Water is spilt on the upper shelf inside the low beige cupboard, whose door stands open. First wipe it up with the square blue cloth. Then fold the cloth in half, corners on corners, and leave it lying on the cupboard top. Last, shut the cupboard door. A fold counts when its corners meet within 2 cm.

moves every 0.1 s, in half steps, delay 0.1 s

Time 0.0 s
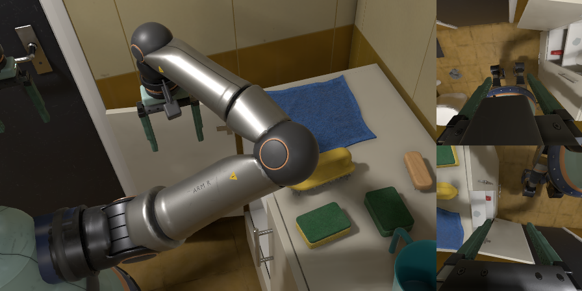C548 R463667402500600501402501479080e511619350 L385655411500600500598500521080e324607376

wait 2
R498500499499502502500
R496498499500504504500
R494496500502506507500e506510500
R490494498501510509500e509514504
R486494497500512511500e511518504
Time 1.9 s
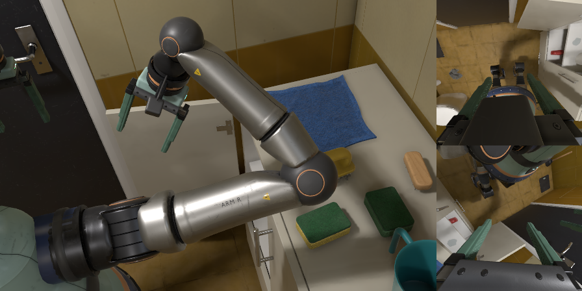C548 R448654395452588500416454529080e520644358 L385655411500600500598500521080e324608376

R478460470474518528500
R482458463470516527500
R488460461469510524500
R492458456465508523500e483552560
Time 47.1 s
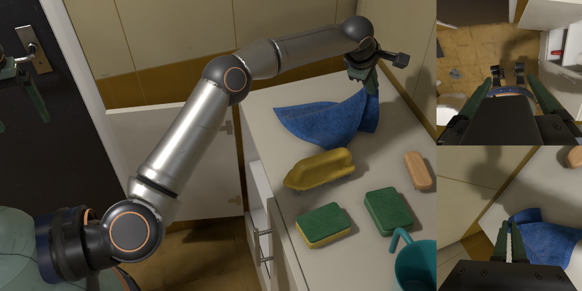C548 R573690455534589529448544426007e490630402 L385655411500600500598500521080e324608376

R492548499496498505500
R494538498498500506500
R497524497499500504500
hold
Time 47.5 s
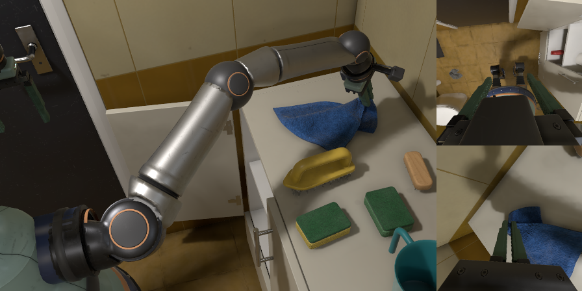C548 R571700455531591528448541425007e491635404 L385655411500600500598500521080e324608376

R498502499
hold
R500500500
hold
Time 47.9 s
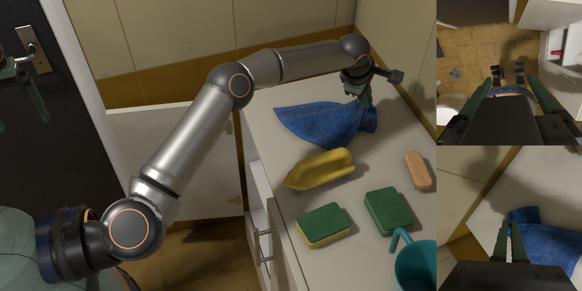C548 R571701455531591528448540425007e491635404 L385655411500600500598500521080e324608376

R502494494497500501500
R503484488
R504470478497500503500
R506458470494500504500
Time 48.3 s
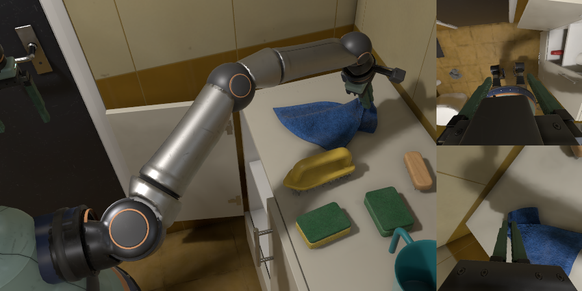C548 R571700454530592526448539424007e491634403 L385655411500600500598500521080e324608376

R508458464493500506500
R509462456491500505500
R509474450491500505500
R510482444491500507500
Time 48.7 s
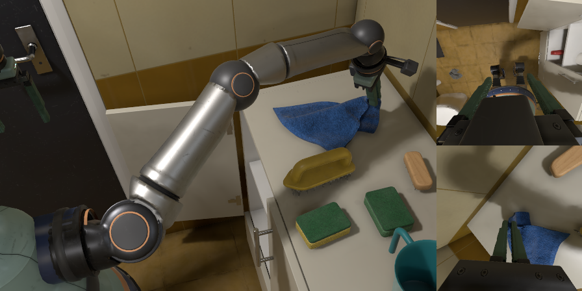C548 R573691446527594522446533423007e493631400 L385655411500600500598500521080e324608376

R509492439490500509500e517488474
R507494438490500509500
R505496448493500508500
R504500467
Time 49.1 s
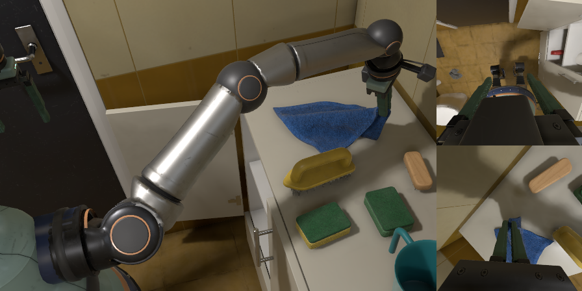C548 R575688433521597515444525421007e497628395 L385655411500600500598500521080e324607376

R501504498
R494506530502500494500
R493512551506500491500
R492514557508500490500
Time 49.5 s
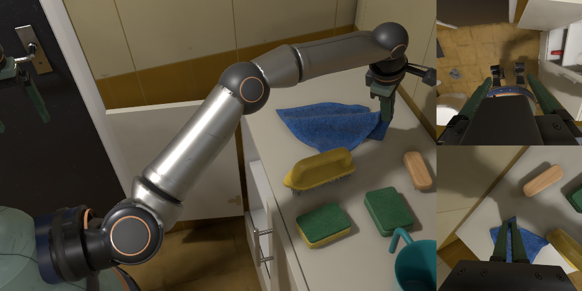C548 R575688430520597514444523420007e497628395 L385655411500600500598500521080e324607376

R492520557509500493500
R492528553509500493500
R495532545509500495500
R496534542506500496500
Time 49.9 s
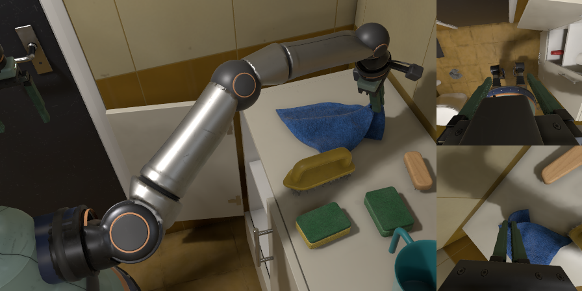C548 R573693444527594521446532422007e494630400 L385655411500600500598500521080e324607376

R497534535505500498500
R496530526
R497522518503500499500
R497514512
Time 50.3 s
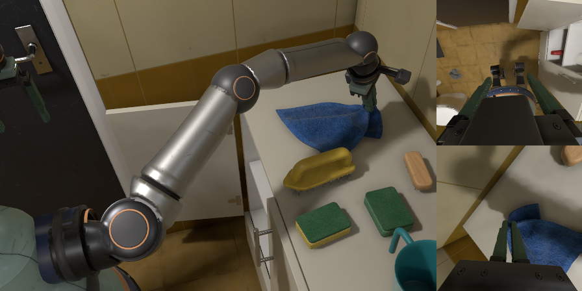C548 R572700451528593524447536424007e493636402 L385655411500600500598500521080e324607376

hold
hold
R500500500
hold
